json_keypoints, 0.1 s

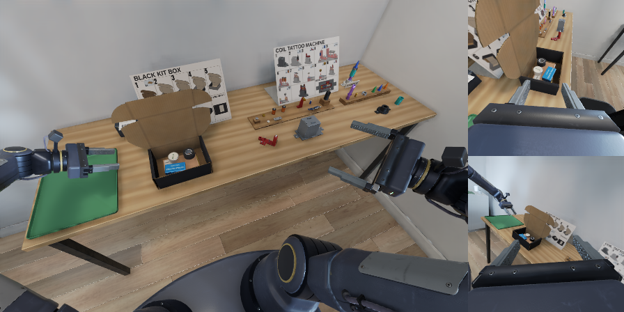R 230 -363 403, 84 53 -12, 53 -75 40, 110. L 582 206 201, 15 -85 -50, -98 -18 0, 64. Base. Camera 42 -27 746, 58 -22 -78, -36 -93 0
{"right": {"points": [129.8, -427.2, 417.4, 195.8, -314.9, 376.9, 264.8, -411.7, 429.4]}, "left": {"points": [563.5, 308.1, 260.8, 540.6, 198.4, 200.6, 623.6, 213.3, 200.9]}, "base": [0.0, 0.0, 0.000]}

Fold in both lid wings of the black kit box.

{"right": {"points": [167.3, -409.1, 419.9, 239.6, -313.7, 374.2, 291.3, -379.0, 408.2]}, "left": {"points": [588.0, 308.2, 263.7, 575.3, 202.8, 200.4, 634.1, 211.2, 202.5]}, "base": [0.1, 0.0, 0.000]}
